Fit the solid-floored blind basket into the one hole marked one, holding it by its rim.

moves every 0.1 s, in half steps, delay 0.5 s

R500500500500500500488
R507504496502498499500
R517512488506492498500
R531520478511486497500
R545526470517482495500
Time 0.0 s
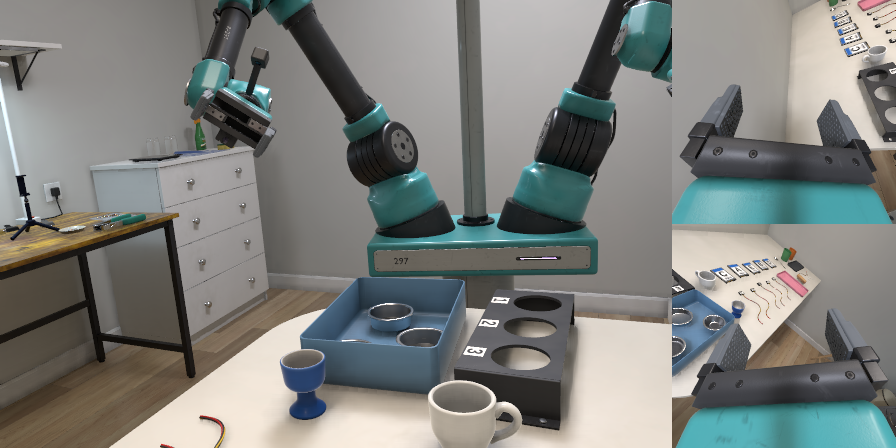C512 R460505456501515401421439490094 L623502427470518406424555535094

R556532464519478494500
R559536461521476494500
R561538459524474495500
R563538458524474495500
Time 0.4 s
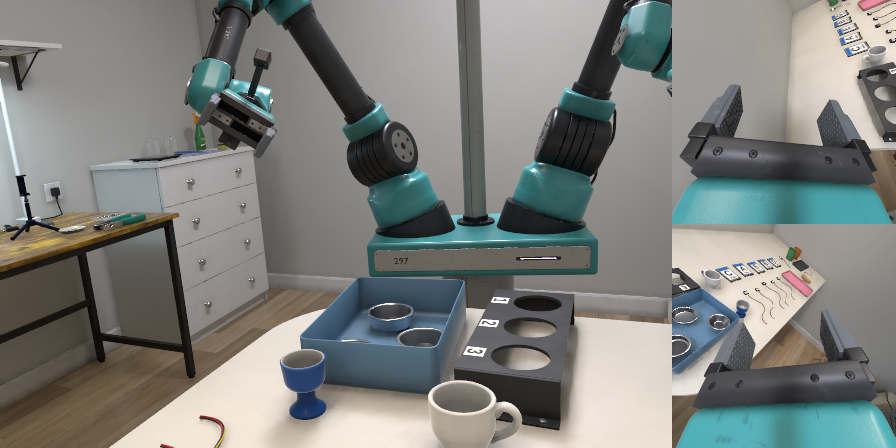C512 R463506455505518402421440485082 L623502427470518406424555535094

R563538460523474493500
R564538462523474493500
R561538461523474493500
R561536461524474495500
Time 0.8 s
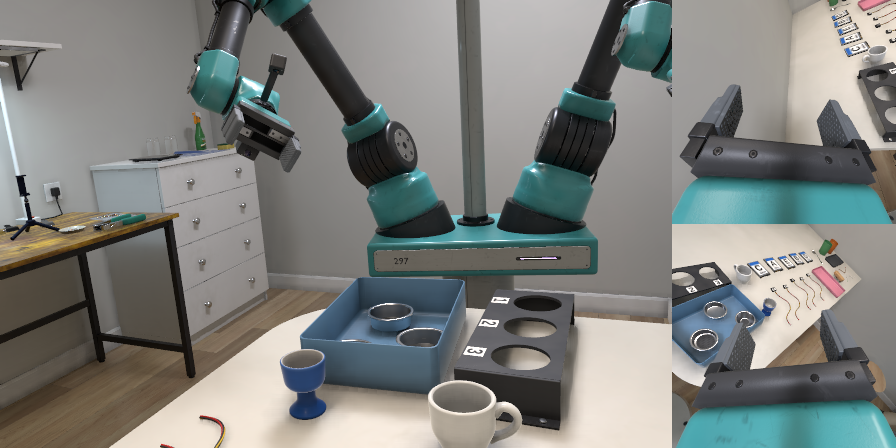C512 R475513447522532408423448464082 L623502427470518406424555535094

R562536462524474495500
R564536462523474493500
R562542462523474493500
R562548462521474494500
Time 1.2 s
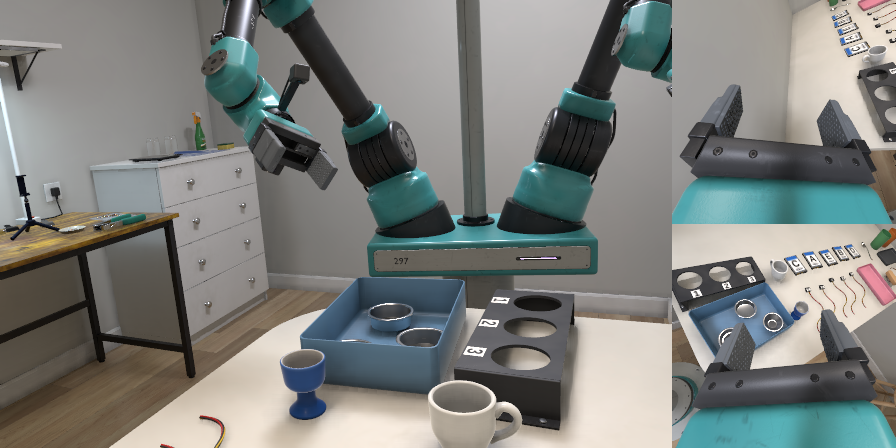C512 R489522438541545421431459441082 L623502427470518406424556535094

R560558463521476494500
R558568464521476494500
R551574468519478494500
R542578475518480497500
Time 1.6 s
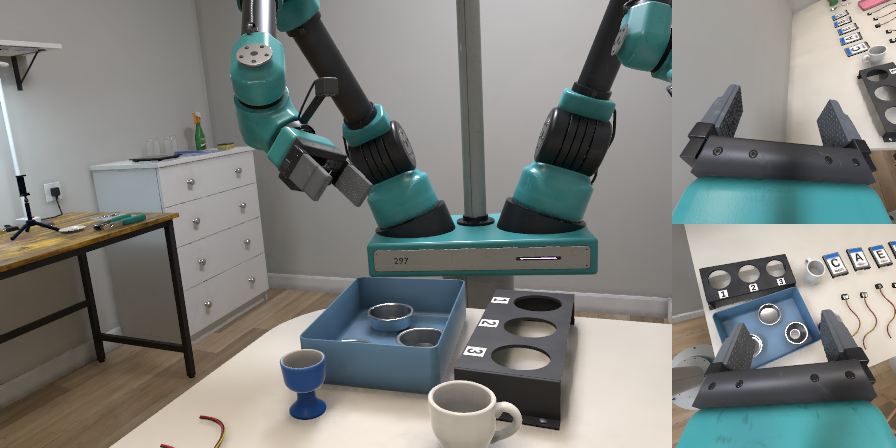C512 R503530430558555440443474422082 L623502427470518406424555535094

R532570480512486498500
R523556485508490498500
R514536492506494498500
R507520496
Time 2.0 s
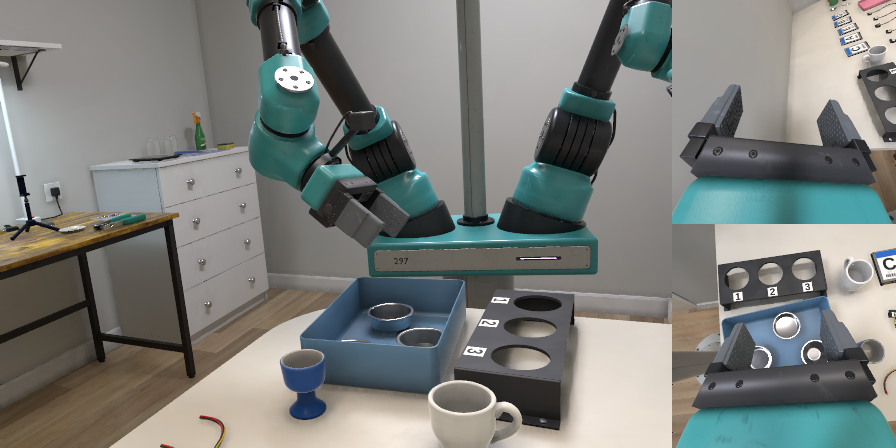C512 R516543422570560461458490410082 L623502427470518406424556535094

R504508499
hold
R500500500
hold
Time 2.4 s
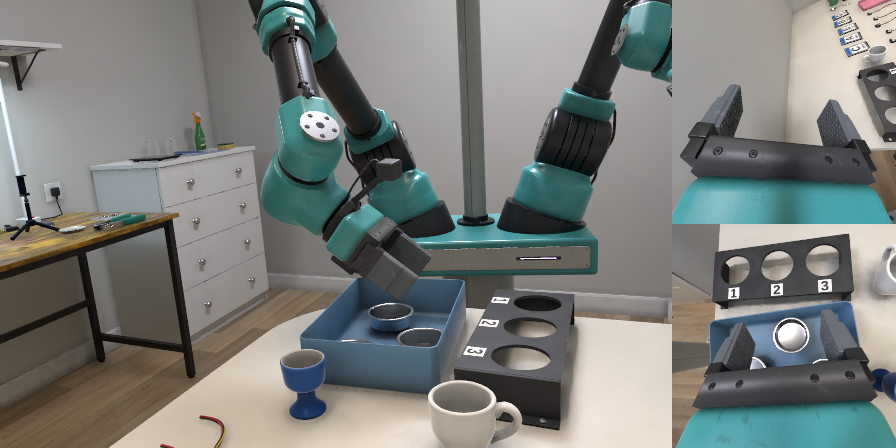C512 R522557418574562474468499405082 L623502427470518406424555535094

hold
R500502500
R501514498
R505528496499498498500
R509542495
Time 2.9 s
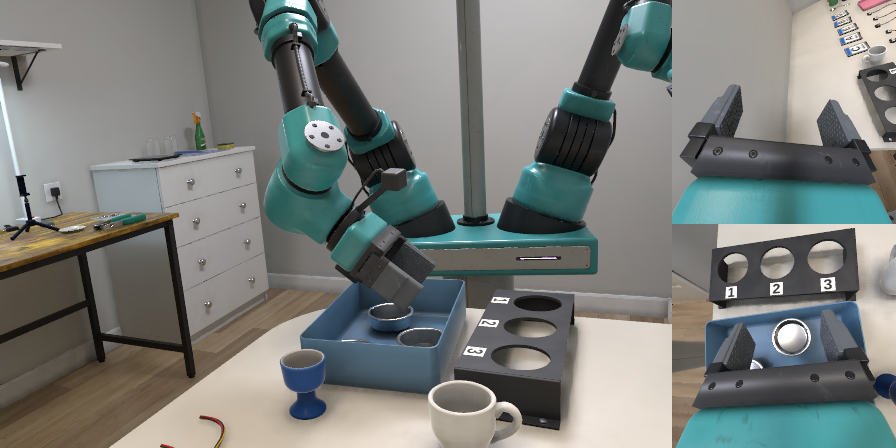C512 R523559418574562475468500405082 L623502427470518406424555535094

R511550495
R509550495
R503540497
R499526498
R500514500
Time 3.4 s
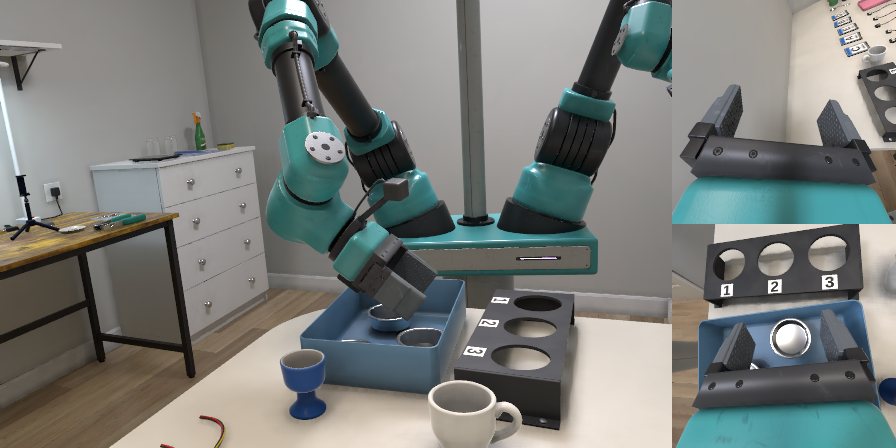C512 R524563417575561475469500405082 L623502427470518406424555535094

hold
hold
R500498500500500500483
R500500500
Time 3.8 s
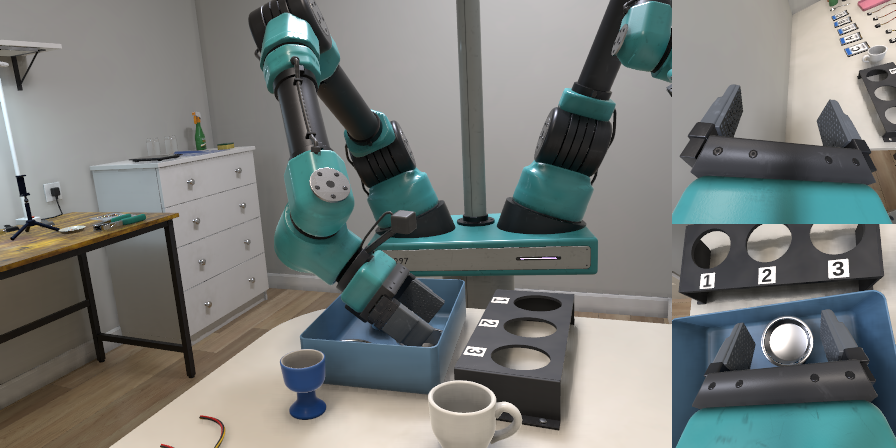C512 R525573417575561475469500405082 L623502427470518406424555535094

hold
hold
hold
R500500500500500500493
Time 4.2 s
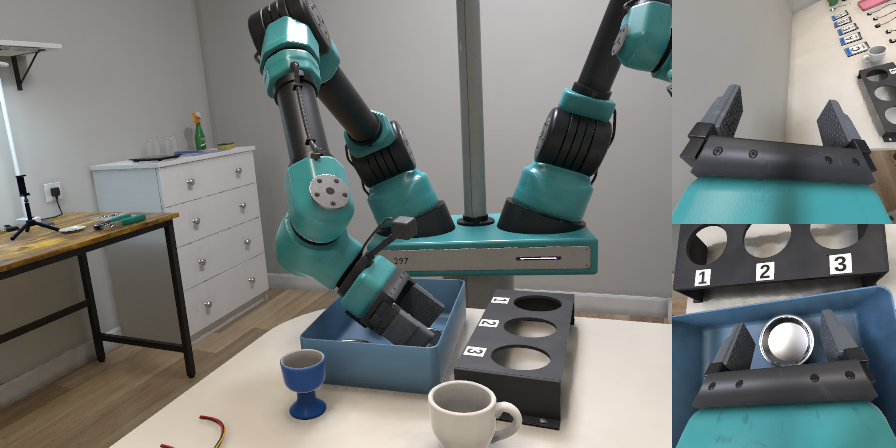C512 R525574417575561475469500405082 L623502427470518406424555535094

R500500500500500500504
hold
hold
hold
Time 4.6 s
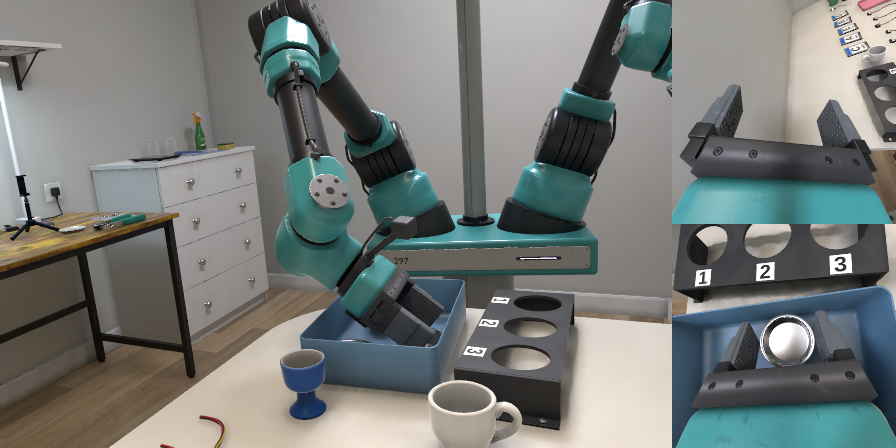C512 R525574417575561475469500405069 L623502427470518406424555535094

hold
R498480501
R496456501
R496430501
R499416504
R514416512500504500500
R538432522500508500500
R564468531500510500500
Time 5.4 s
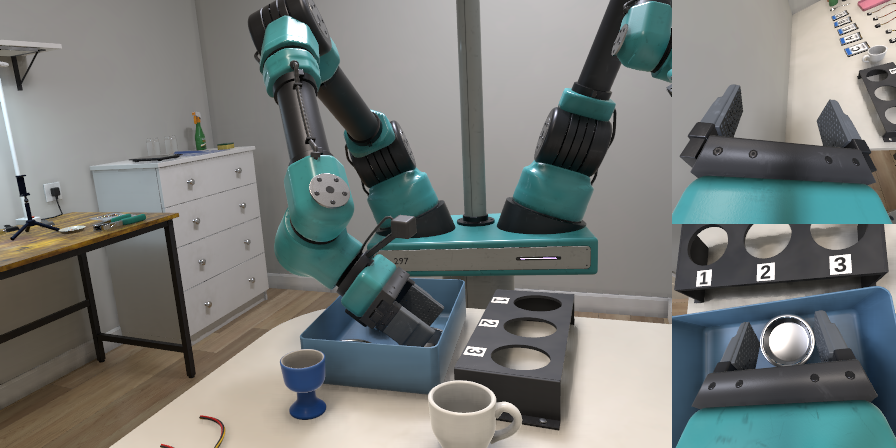C512 R525572417575561475469500405069 L623502427470518406424555535094

R585508539502512499500
R592524541502514499500
R586524541500514500500
R569520534500512500500
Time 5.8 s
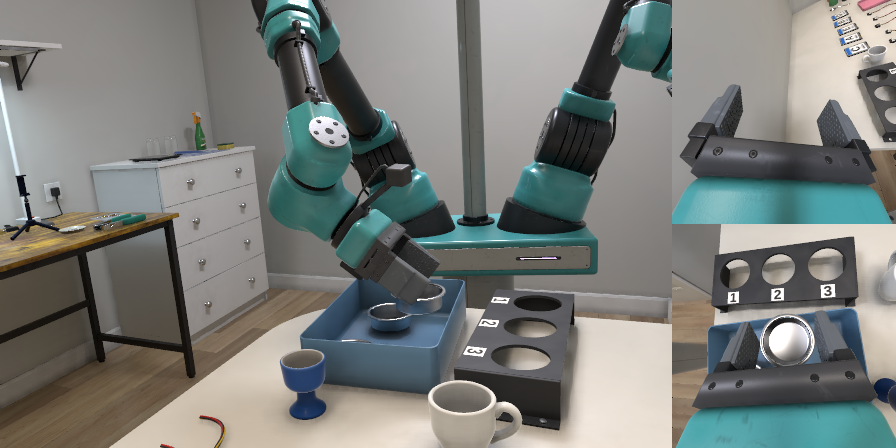C512 R526556418575561474467500405069 L623502427470518406424555535094

R552516526500508500500
R529510514500504500500
R514504506
R505500503
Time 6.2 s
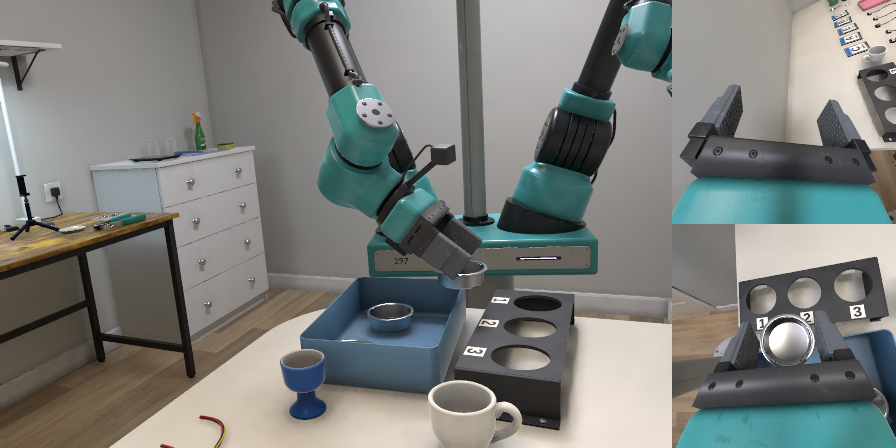C512 R540553425572561469460500408069 L623502427470518406424555535094

hold
hold
R499500498
R499500498500502500500
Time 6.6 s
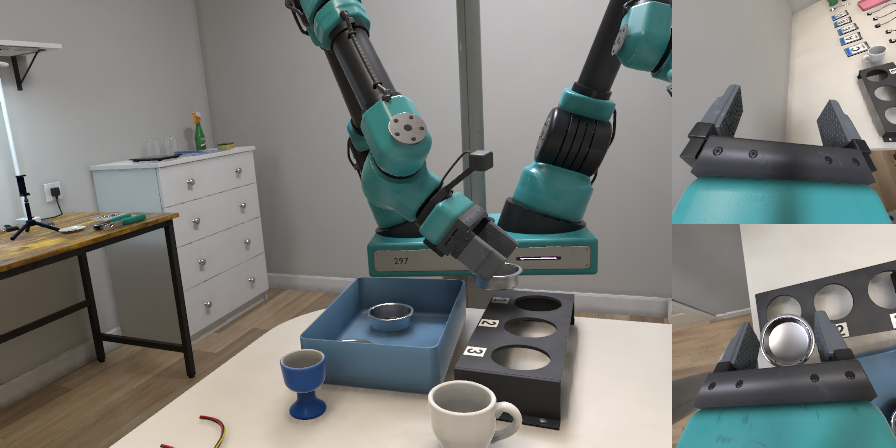C512 R554557432569562463453500412069 L623502427470518406424555535094

hold
hold
R517500493
R533502484
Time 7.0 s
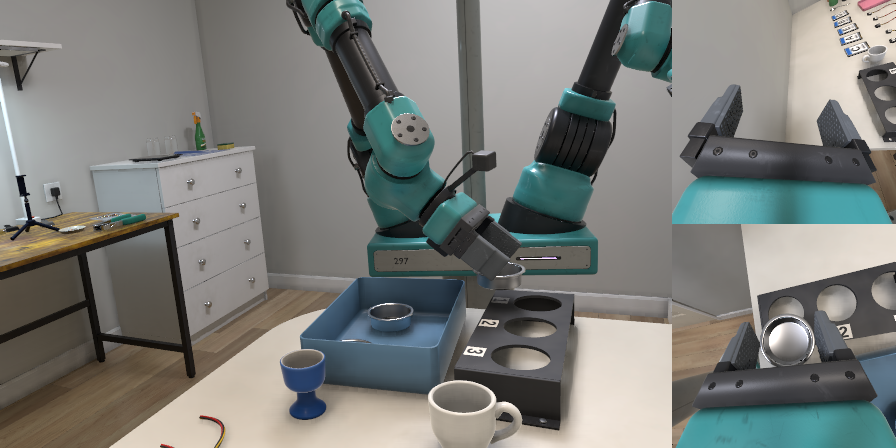C512 R555557432569562463453500412069 L623502427470518406424555535094

R547504475499498498500
R551504474
R537514483
R518522490
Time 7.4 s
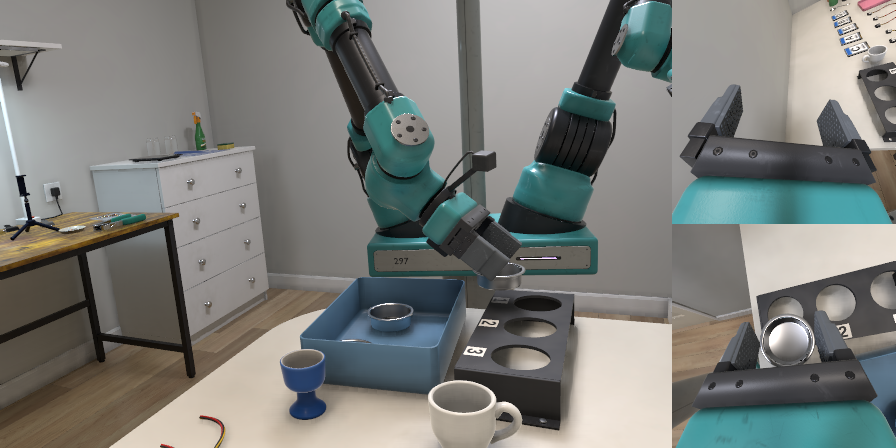C512 R555557432569562462452500412069 L623502427470518406424555535094

R505524496
R502522499
R498522501
R498522501
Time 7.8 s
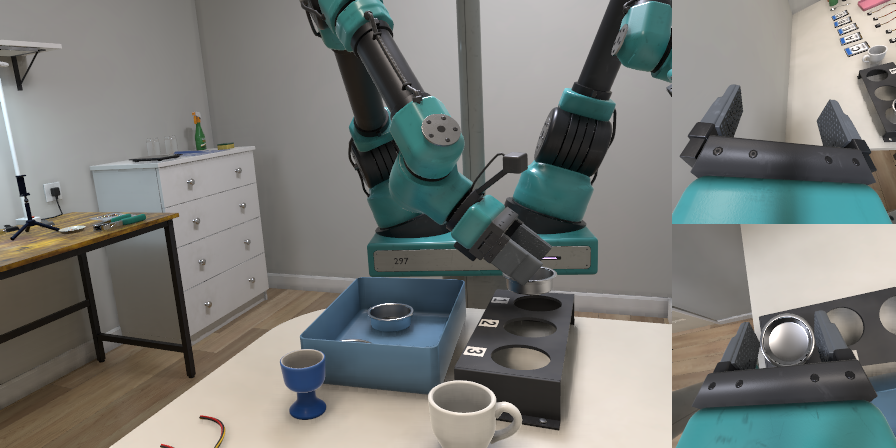C512 R565559427570561463453500412069 L623502427470518406424555535094

R500520500
R502518499
R500512500
hold
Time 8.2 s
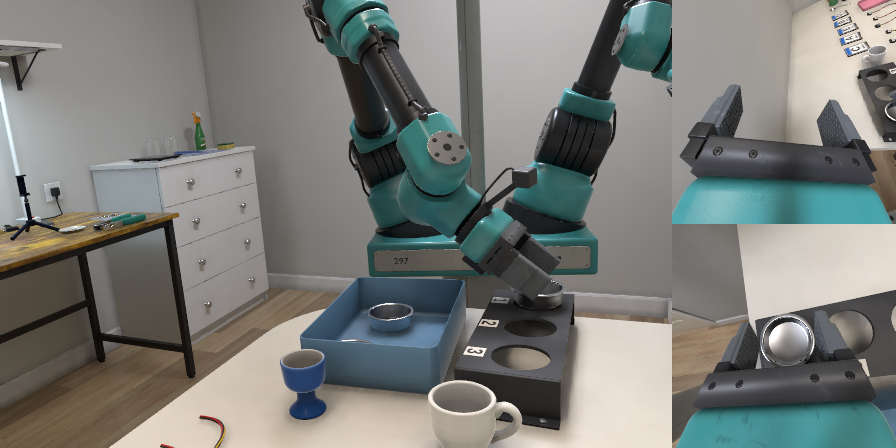C512 R566564426570561463453500412069 L623502427470518406424555535094

hold
R500502500500500500511
hold
hold
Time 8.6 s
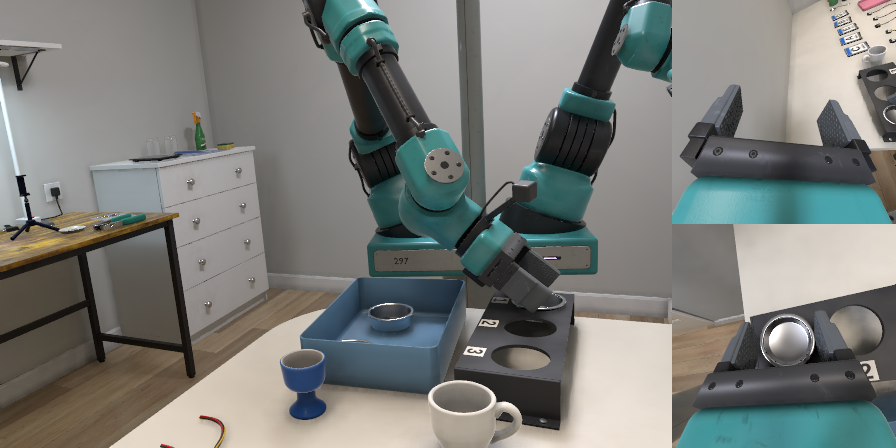C512 R566568426570561463453500412069 L623502427470518406424555535094

hold
R498494501
R494478502
R489458505
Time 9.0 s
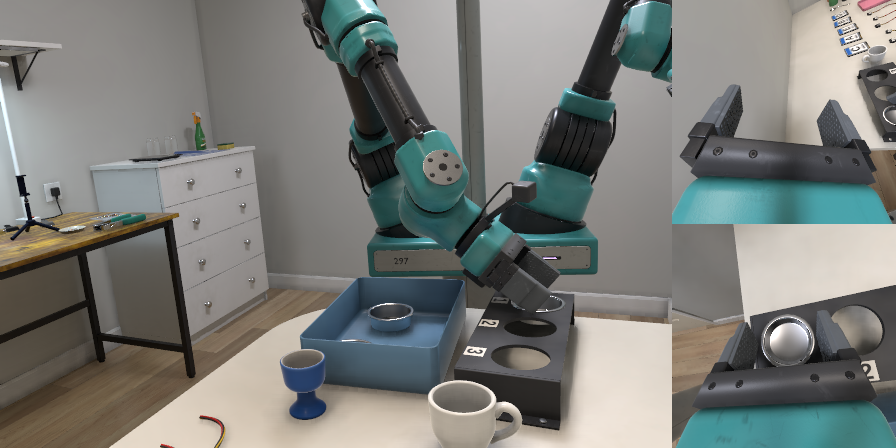C512 R566568426570561462453499412078 L623502427470518406424555535094

R481442512
R472434517
R466436519
R470448518
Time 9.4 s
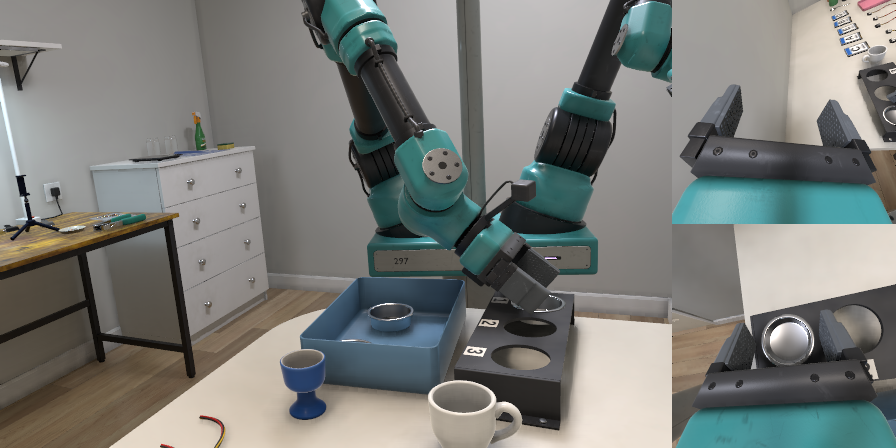C512 R566567426570561462453500412080 L623502427470518406424555535094

R477462513
R486476508
R493490504
hold
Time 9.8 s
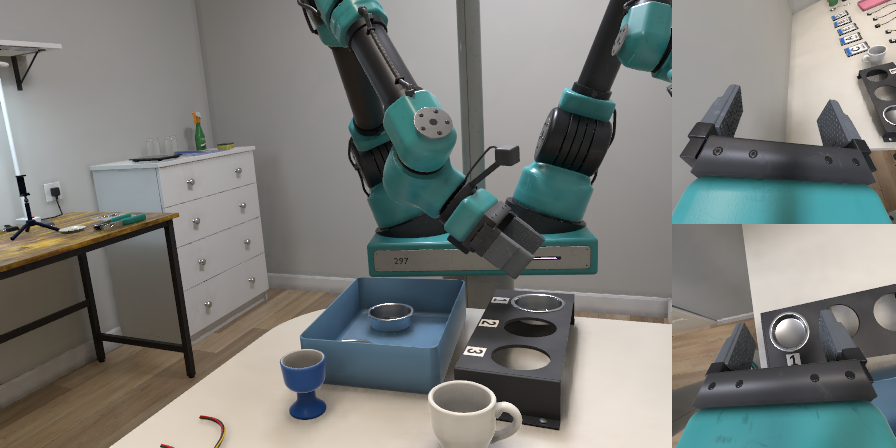C512 R560554429570561462453500412080 L623502427470518406424555535094

hold
hold
hold
hold
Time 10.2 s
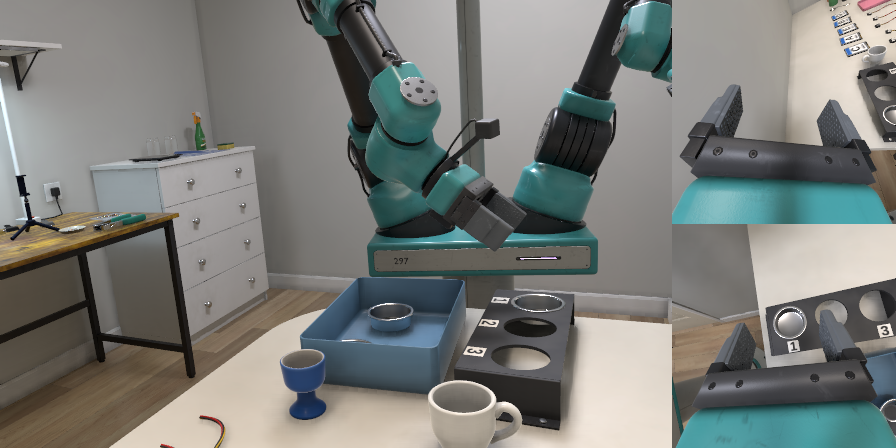C512 R556547432570561462453500412080 L623502427470518406424555535094

hold
hold
hold
hold
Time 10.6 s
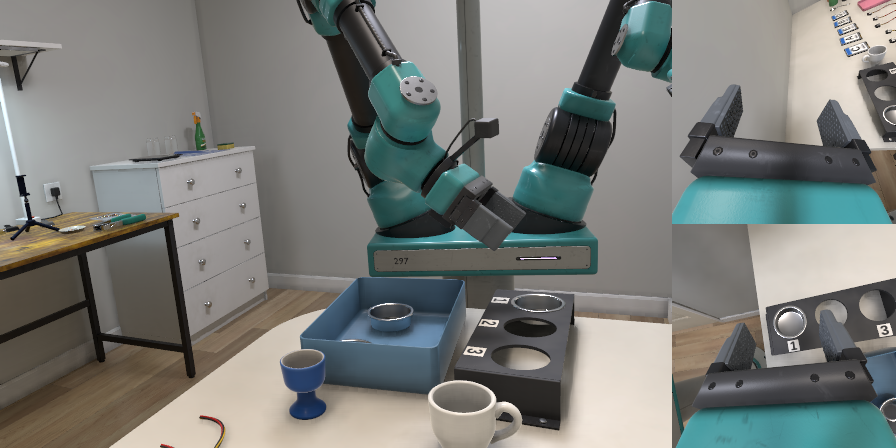C512 R556547432570561462453500412080 L623502427470518406424555535094

hold
hold
hold
hold
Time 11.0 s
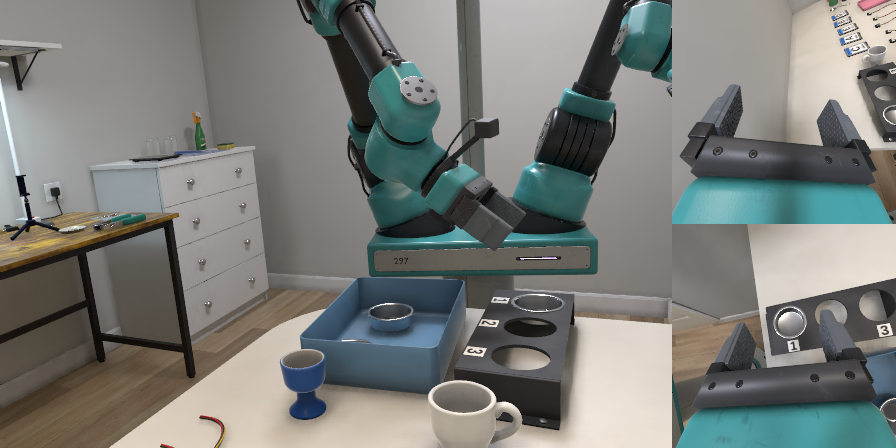C512 R556547432570561462453500412080 L623502427470518406424555535094

done
